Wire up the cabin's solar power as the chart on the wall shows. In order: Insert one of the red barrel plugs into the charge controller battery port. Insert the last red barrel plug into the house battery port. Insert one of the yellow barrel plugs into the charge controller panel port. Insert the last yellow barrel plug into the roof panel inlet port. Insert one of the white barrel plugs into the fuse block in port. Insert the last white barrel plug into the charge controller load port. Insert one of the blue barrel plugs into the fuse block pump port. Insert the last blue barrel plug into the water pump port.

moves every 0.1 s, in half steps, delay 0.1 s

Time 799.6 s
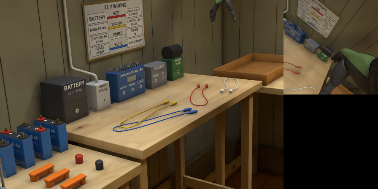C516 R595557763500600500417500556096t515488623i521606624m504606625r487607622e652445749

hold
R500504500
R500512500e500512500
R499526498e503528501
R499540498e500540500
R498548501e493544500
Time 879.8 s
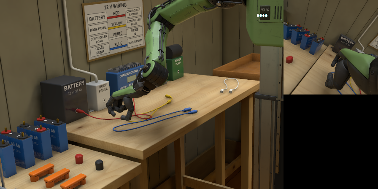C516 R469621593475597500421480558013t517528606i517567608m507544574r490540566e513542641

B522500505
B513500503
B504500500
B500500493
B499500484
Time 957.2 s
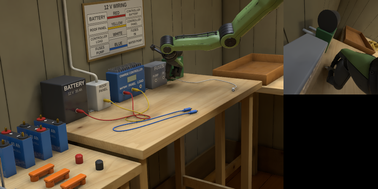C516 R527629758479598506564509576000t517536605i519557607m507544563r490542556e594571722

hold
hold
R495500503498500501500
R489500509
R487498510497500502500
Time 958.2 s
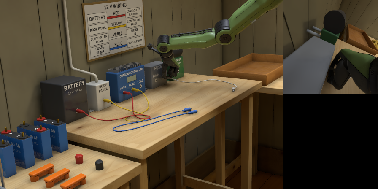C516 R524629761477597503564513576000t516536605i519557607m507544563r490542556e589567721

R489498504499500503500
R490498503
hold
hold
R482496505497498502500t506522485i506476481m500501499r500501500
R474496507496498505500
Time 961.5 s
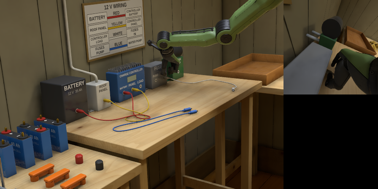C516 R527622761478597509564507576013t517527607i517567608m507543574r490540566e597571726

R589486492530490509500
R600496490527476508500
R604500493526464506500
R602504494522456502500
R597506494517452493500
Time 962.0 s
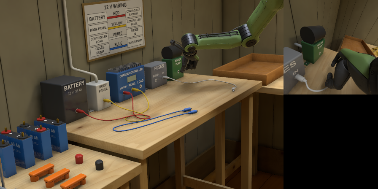C516 R552619760468591527547490588013t517527607i517567608m507543574r490540566e630572743

R595506493514450488500
R595508493510452485500
R595508493506460485500
R577508494500472488500
R554508495500484491500
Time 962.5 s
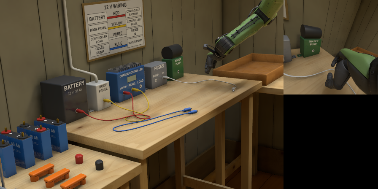C516 R577620758466591522506478597013t517527607i517567608m507543574r490540566e645546761

R528506496
R510504497
hold
hold
hold
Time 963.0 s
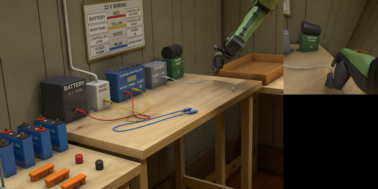C516 R583621757468593520501479598013t517527607i517567608m507543574r490540566e645543762

B500500506
R500500500 B500500518
B500500533
R496500497 B500500545
B500500555
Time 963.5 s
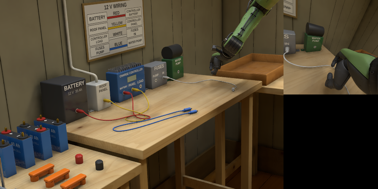C516 R575621752467593518495479598013t517527607i517567608m507543574r490540566e635543760

B500500564
B500500570
B500500574
R499500498 B500500576
R500498498500498500500 B500500577
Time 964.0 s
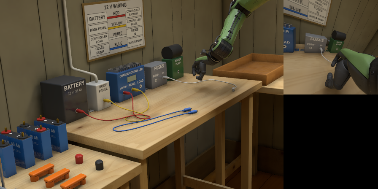C516 R552621724463593509471479593013t517527607i517567608m507543574r490540566e607544746

B500500574
R502500500500500500500 B500500568
R502500500 B500500560
B500500551
B500500541
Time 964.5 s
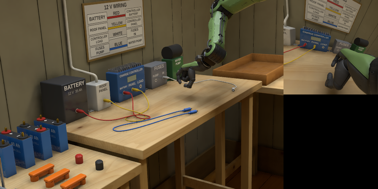C516 R536621691462593500448479583013t517527607i517567608m507543574r490540566e584543728

B500500529
R502500502 B500500515
R501500504 B502500504
B509500499
B518500499
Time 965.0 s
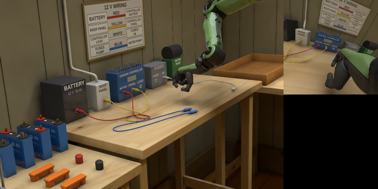C516 R533621681462593497442479578013t517527607i517567608m507543574r490540566e579543722

B528500499
B537500499
B546500499
B553500499
B559500499
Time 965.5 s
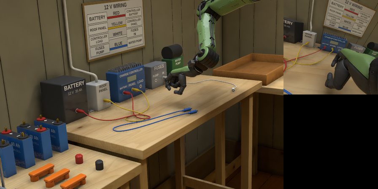C516 R521621667462593497442479579013t517527607i517567608m507543574r490540566e566543706

B563500499
B566500499
B568500499
B570500499
B569500499
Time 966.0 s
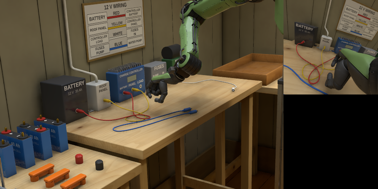C516 R499621640462593497442479579013t517527607i517567608m507543574r490540566e544543678

B566500499
B562500500
B558500500
B552500499
B545500499
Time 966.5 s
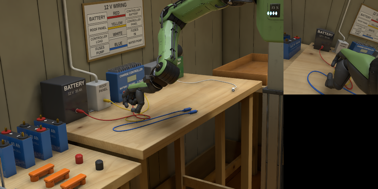C516 R478621614462593497442479579013t517527607i517567608m507543574r490540566e523543653

B536500499
B527500500
B518500500
hold
B502500496
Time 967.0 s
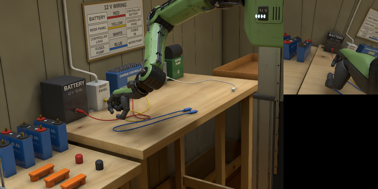C516 R468621602462593497442479579013t517527607i517567608m507543574r490540566e515543643

B499500489
B500500479
B500500469
R500500500 B500500459
B500500451
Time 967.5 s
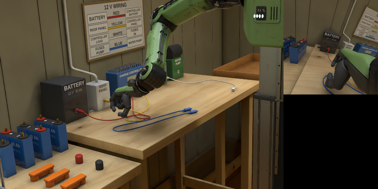C516 R471621612462593500448479583013t517527607i517567608m507543574r490540566e523543651

R502500502 B500500444
R502500502 B500500438
R502500502500502500500 B500500432
B500500426
B500500422
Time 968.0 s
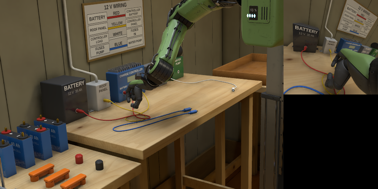C516 R486621642463593509469479593013t517527607i517567608m507543574r490540566e546543668

B500500420
B500500419
B500500418
B500500419
B500500420
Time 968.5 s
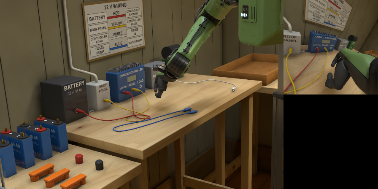C516 R514621674468593519498479598013t517527607i517567608m507543574r490540566e580543681

B500500424
B500500428
B500500434
B500500440
B500500447
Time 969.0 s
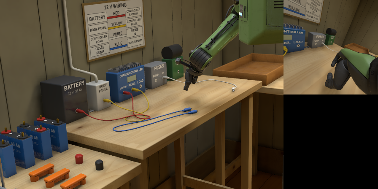C516 R544621693473593527522479595013t517527607i517567608m507543574r490540566e606543684

B500500455
R497498500 B500500464
B500500473
B500500482
R498500499 B500500492
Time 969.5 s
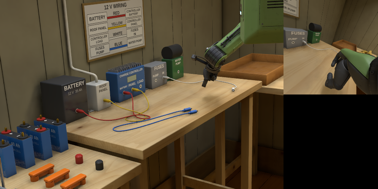C516 R566621701478593531538479590013t517527607i517567608m507543574r490540566e626543682

hold
hold
hold
hold
R487508520500492497500
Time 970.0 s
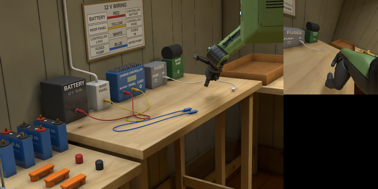C516 R566621702478593531538479590013t517527607i517567608m507543574r490540566e626543682

R472516544500482497500
R461520571501470493500
R454520592500460487500
R456516609502448478500
R466510616503438471500
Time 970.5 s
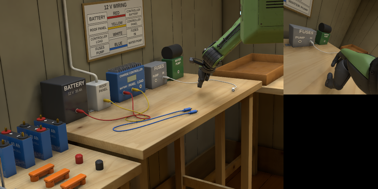C516 R557626721480595525507476597013t517527607i517567608m507543574r490540566e619537687

R482504606502432463500
R492502586501430457500
R495502563496428461500
R500504541489428466500
R508502522480432477500
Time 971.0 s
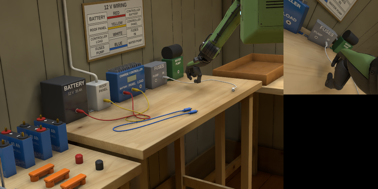C516 R555628742501599515440489579013t517527607i517567608m507543574r490540566e608525692

R517500508474440484500
R536496500472448493500
R555490498469456501500
R582484494469462506500
R602480487471466510500
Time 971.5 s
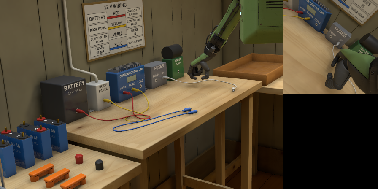C516 R567626742504600491410508543013t517527607i517567608m507543574r490540566e610526692

R614478479474472513500
R618480472476476514500
R613482465482482516500
R600488465487488516500
R568508470495494509500
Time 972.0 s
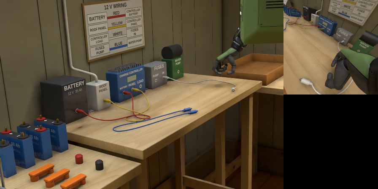C516 R597621735494596474403501524013t517527607i517567608m507543574r490540566e622535686

R533524481501500506500
R510520490
R501508498500502500500
hold
hold
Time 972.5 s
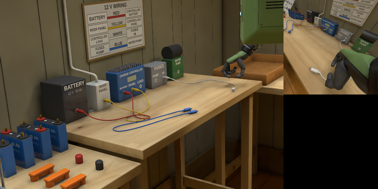C516 R601625733492596474403498524013t517527607i517567608m507543574r490540566e625539684

hold
hold
R493514477497494500500
R488528452495490503500
R486540440495490503500
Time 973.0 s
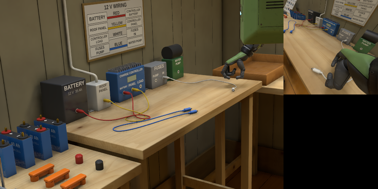C516 R600628728492596472402498520013t517527607i517567608m507543574r490540566e626539684

R487544443499492502500
R490540461504496501500
R495530483507502501500
R498516496506504499500
R500506500
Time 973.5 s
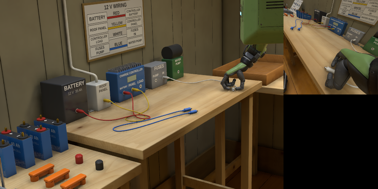C516 R598637720492596474402497518012t517528606i517567608m507543574r490540566e629541681

hold
Rt500504500i500496500
Ri500495500
Ri501495500
Rt500503501i501495500
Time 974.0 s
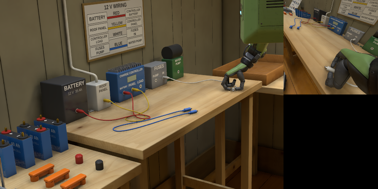C516 R598637720492596475402497519007t518531606i518562608m507543574r490540566e630541681

Ri501495500
Ri501495500
Ri500499499
Rt500508496i501491494m500500499r500500499
Rt502518490i504483488m500500497r500500497
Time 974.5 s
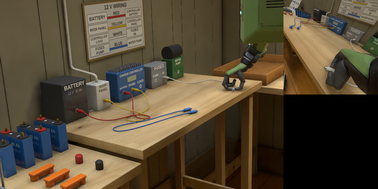C516 R598637720492596475402497519002t518533606i518557607m507543574r490540565e630541681

Rt503524484i505478483
Rt502520488i504482488m500500497r500500497
Rt502517491i504484491m500500497r500500497
Rt501512494i502487494m500500497
Rt501510495i502488494m500500497r500500497
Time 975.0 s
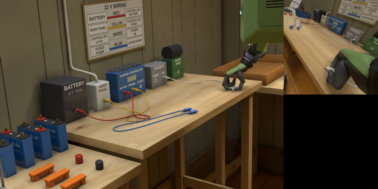C516 R598637720492596475402497519000t518535605i519557607m507544568r490540561e629541681

Rt501512494i502487493m500500497
Rt501511494i498488493m500500497r500501497
Rt502514492i498486492m500500497
Rt503516490i498484490m500501498
Rt504519488i498483488m500501498r500501499
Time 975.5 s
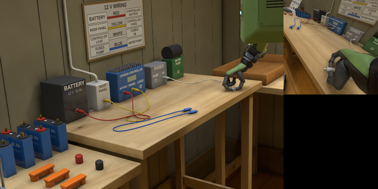C516 R598637720492596475402497519000t516535606i521556607m507544564r490541557e629541681

Rt505521486i502480486
Rt505523484i504478484r500501499
R500498500t505524483i505477483r500501499
R499478502493494499500
R495456506488488498500t504521486i504480486m500501499
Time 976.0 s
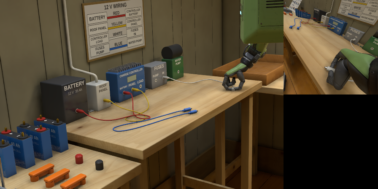C516 R598637720492596474402497518000t517535605i519556607m507545563r490543556e629541681

R467454528497490495500t504517490i504483490m500501498r499501499
R434466550510496490500t503513493i503487493
R408480567523504488500t502511494i502489494
R397488574530514485500t501512493i503487492m500500501
R394492568529528490500r500500501
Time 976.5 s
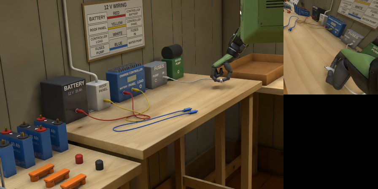C516 R581628734502599484402504518001t519535606i518557608m507546561r489544555e617531689

R395494557525540494500t501515491i503485490
R405500542520550503500t502518489i504483488
R417506526518558512500t502520488i504481487
R428508516518560519500t503522486i505479485
R434506511520558523500t503524483i505477482
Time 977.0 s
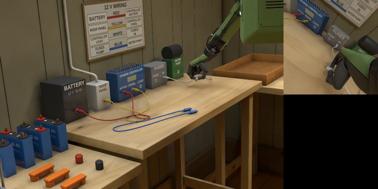C516 R556628745494600503420494560001t519535606i519556608m507546562r489544556e612530691

R438500507518558525500
R440494501517558524500i506477483
R443490495515558523500
R446488490511560522500
R447486483505562519500
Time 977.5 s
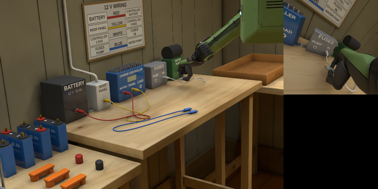C516 R540626745481595524466471589001t519535605i519556608m507546562r489544556e614546685

R445484476500562516500
R445484466492564514500
R447486455484564513500t502522485i505478484
R445492443477562512500
R445498435472562513500t503523483i506477482
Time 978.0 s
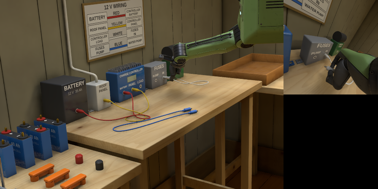C516 R526623734483595525525480595001t519535606i519556608m507546562r489544556e597569674

R441504427467560512500t502521485i505479484
R435510425466556511500t502519488i505481487
R423516443469544513500t501517490i504483489
R413522468476530517500t501513492i503486491r500500499
R428522496488512518500t501512493i503487492
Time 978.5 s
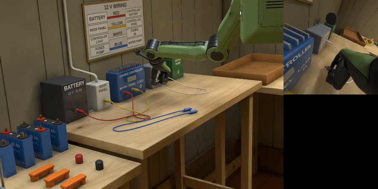C516 R506626718478597505565511576001t519535606i519556608m507546562r489544555e567574663

R452518515497500516500t501514491i503485490
R476510517501498511500t502517489i504483488r500500501
Rt502520488i504481487
hold
Rt501515491i503485490r500500499
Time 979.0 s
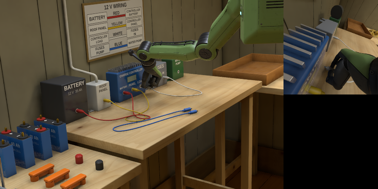C516 R499629720470595504564517575001t519535606i519556608m507546562r489544556e562572662

Rt501511494i502488493m500500499
hold
R502500501m500500501
R502500501
hold
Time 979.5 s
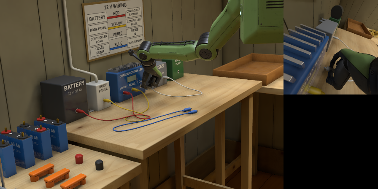C516 R499629720470595505564517575001t518534606i521556608m507546562r489544555e562572662

hold
R496498505498502499500
R492498507497504500500
R491498505497504500500r500500501
R493500505497502500500
R493498505497502500500
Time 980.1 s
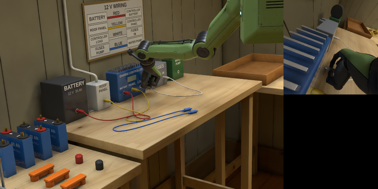C516 R497629721470595503565518573001t518534606i521556608m507546563r489544555e558570662

R493500505
R492500504499500502500
R489498504499500502500
R488496506499500502500
R486496504499500502500t503513492i500487492
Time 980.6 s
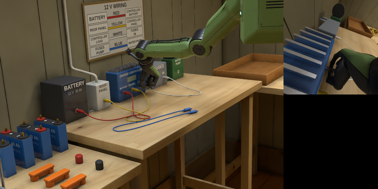C516 R496629723469595501566520573001t518535606i521556608m507546563r489544556e555568662

R489496501499500502500t504515491i501485491
Rt504518489i502483489
Rt504520487i504481487
Rt504522485i505479485
R495498503t505524483i506478483
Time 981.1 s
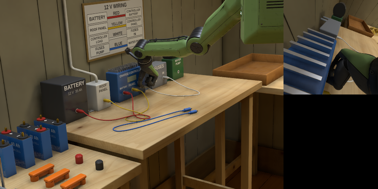C516 R495629723468595500566522572001t518535605i519556608m507546563r489544556e554567662

R487498507499500502500
R481496511497500503500
R476494511496500505500
R473492511496498505500
R474492510t504523485i506476482
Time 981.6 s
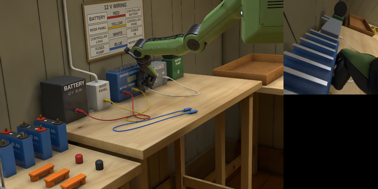C516 R493629724467594498566525571000t516536605i518557608m507546563r489544556e549563662

hold
R488494506
R496496502503498500500
R503498500504498498500
R507500498504498498500
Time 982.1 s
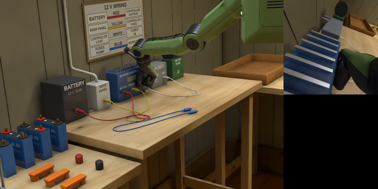C516 R493629724467594499565523572000t514536605i518557608m507546563r489544556e551564662

R507500498
R504500498501500498500
R503500500t505521485i505478483
R503500500t504518489i504481487m500500499r500500499
Rt503512494i503486492
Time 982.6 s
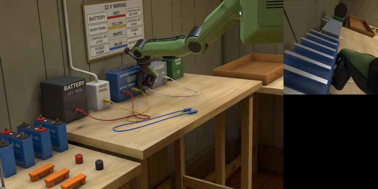C516 R493629724468595500565522573000t515536605i519557608m507546562r489544555e552566662

Rt501504498i501495498
Rt500499500i500501500m500500501r500500501
Rt500498500i500502500
Rt500497499i499503499
Rt500496499i499503499
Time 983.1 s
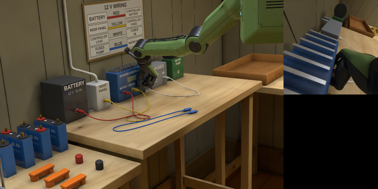C516 R494629724468595500565522572005t515533606i518559608m507546563r489544556e553566663

Rt501494500i499507500m500499505r500498504
R498500499t502494501m500498507r500499505
Rt502498501i500503500m500498507r501499505
Rt501501501m499500506r501499505
R501496498t500501500i500501499m499500504r500499504
